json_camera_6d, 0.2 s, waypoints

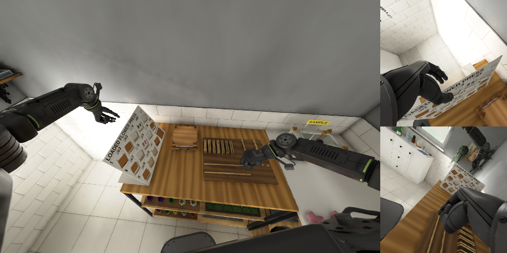R 255 195 587, -20 78 59, -98 -20 -7, 0, tips 18 37 67, 15 40 104, 5 36 63, -9 34 55, -19 33 50. L -388 -44 660, 60 36 71, 79 -34 -50, 31, tips 13 -18 104, 20 -61 105, 5 -61 105, -9 -34 55, -18 -33 50. Base. Head -10 46. Camera 1598, 0 -70 -72
{"right": {"position": [0.255, 0.195, 0.587], "rotation": [-0.060, 0.590, -0.805, -0.977, -0.200, -0.074], "gripper": 0.000, "thumb": [0.018, 0.037, 0.067], "index": [0.015, 0.040, 0.104], "middle": [0.005, 0.036, 0.063], "ring": [-0.009, 0.034, 0.055], "little": [-0.019, 0.033, 0.050]}, "left": {"position": [-0.388, -0.044, 0.660], "rotation": [-0.058, -0.869, 0.491, 0.795, -0.338, -0.504], "gripper": 0.031, "thumb": [0.013, -0.018, 0.104], "index": [0.020, -0.061, 0.105], "middle": [0.005, -0.061, 0.105], "ring": [-0.009, -0.034, 0.055], "little": [-0.018, -0.033, 0.050]}, "base": [0.000, 0.000, 0.000], "head": [-0.171, 0.798]}

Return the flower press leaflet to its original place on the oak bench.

{"right": {"position": [0.255, 0.195, 0.587], "rotation": [-0.060, 0.590, -0.805, -0.977, -0.201, -0.074], "gripper": 0.000, "thumb": [0.018, 0.038, 0.067], "index": [0.014, 0.040, 0.104], "middle": [0.005, 0.037, 0.063], "ring": [-0.009, 0.034, 0.055], "little": [-0.019, 0.033, 0.050]}, "left": {"position": [-0.384, -0.013, 0.690], "rotation": [-0.059, -0.870, 0.489, 0.796, -0.337, -0.504], "gripper": 0.031, "thumb": [0.013, -0.018, 0.104], "index": [0.020, -0.061, 0.106], "middle": [0.005, -0.061, 0.105], "ring": [-0.009, -0.034, 0.055], "little": [-0.018, -0.033, 0.050]}, "base": [0.000, 0.000, 0.000], "head": [-0.170, 0.798]}
